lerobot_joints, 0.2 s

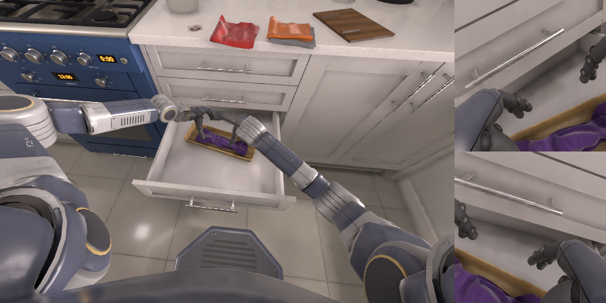R joints 13 40 -65 86 5 -72 75, 558 19 135, 11 29 -95, 97 -24 4, 92, tips 15 -6 124, 23 99 125, 6 102 125, -10 40 66, -21 39 59. L joints 44 84 -115 81 82 -22 35, 581 140 134, -5 -31 -95, -97 25 -3, 93, tips 15 6 124, 24 -103 125, 6 -102 125, -10 -40 66, -21 -40 60. Torso joints 334. Base. Head 6 57. Camera 103 8 704, 54 5 -84, 10 -100 0
{"right_j1.pos": 13.3, "right_j2.pos": 40.2, "right_j3.pos": -64.6, "right_j4.pos": 85.7, "right_j5.pos": 5.5, "right_j6.pos": -72.4, "right_j7.pos": 75.1, "right_grip.pos": 96, "right_thumb_x.pos": 14.7, "right_thumb_y.pos": -6.2, "right_thumb_z.pos": 124.2, "right_index_x.pos": 23.4, "right_index_y.pos": 99.1, "right_index_z.pos": 125.5, "right_middle_x.pos": 6.3, "right_middle_y.pos": 102.2, "right_middle_z.pos": 125.2, "right_ring_x.pos": -9.6, "right_ring_y.pos": 40.0, "right_ring_z.pos": 65.7, "right_little_x.pos": -21.0, "right_little_y.pos": 39.2, "right_little_z.pos": 59.2, "left_j1.pos": 43.7, "left_j2.pos": 84.0, "left_j3.pos": -115.1, "left_j4.pos": 80.7, "left_j5.pos": 82.1, "left_j6.pos": -21.9, "left_j7.pos": 34.6, "left_grip.pos": 97, "left_thumb_x.pos": 14.8, "left_thumb_y.pos": 5.7, "left_thumb_z.pos": 124.2, "left_index_x.pos": 23.9, "left_index_y.pos": -102.7, "left_index_z.pos": 125.3, "left_middle_x.pos": 6.3, "left_middle_y.pos": -101.7, "left_middle_z.pos": 125.0, "left_ring_x.pos": -9.8, "left_ring_y.pos": -40.0, "left_ring_z.pos": 66.2, "left_little_x.pos": -21.3, "left_little_y.pos": -39.5, "left_little_z.pos": 59.8, "t1.pos": 333.5, "forward.pos": 0.0, "left.pos": 0.0, "turn_left.pos": 0.0, "pan.pos": 5.6, "tilt.pos": 57.3}

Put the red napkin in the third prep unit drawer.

{"right_j1.pos": 15.9, "right_j2.pos": 40.9, "right_j3.pos": -65.7, "right_j4.pos": 91.1, "right_j5.pos": 4.4, "right_j6.pos": -72.8, "right_j7.pos": 73.6, "right_grip.pos": 88, "right_thumb_x.pos": 14.7, "right_thumb_y.pos": 1.8, "right_thumb_z.pos": 126.2, "right_index_x.pos": 23.5, "right_index_y.pos": 97.1, "right_index_z.pos": 126.5, "right_middle_x.pos": 6.3, "right_middle_y.pos": 98.2, "right_middle_z.pos": 126.2, "right_ring_x.pos": -9.6, "right_ring_y.pos": 40.0, "right_ring_z.pos": 65.2, "right_little_x.pos": -20.8, "right_little_y.pos": 39.2, "right_little_z.pos": 58.8, "left_j1.pos": 47.1, "left_j2.pos": 86.4, "left_j3.pos": -113.8, "left_j4.pos": 87.4, "left_j5.pos": 70.2, "left_j6.pos": -20.0, "left_j7.pos": 47.8, "left_grip.pos": 88, "left_thumb_x.pos": 14.8, "left_thumb_y.pos": 2.2, "left_thumb_z.pos": 124.0, "left_index_x.pos": 23.9, "left_index_y.pos": -97.7, "left_index_z.pos": 125.3, "left_middle_x.pos": 6.3, "left_middle_y.pos": -95.7, "left_middle_z.pos": 125.0, "left_ring_x.pos": -9.8, "left_ring_y.pos": -40.0, "left_ring_z.pos": 66.3, "left_little_x.pos": -21.1, "left_little_y.pos": -39.5, "left_little_z.pos": 59.8, "t1.pos": 332.0, "forward.pos": -0.1, "left.pos": 0.1, "turn_left.pos": 0.0, "pan.pos": 5.6, "tilt.pos": 57.3}
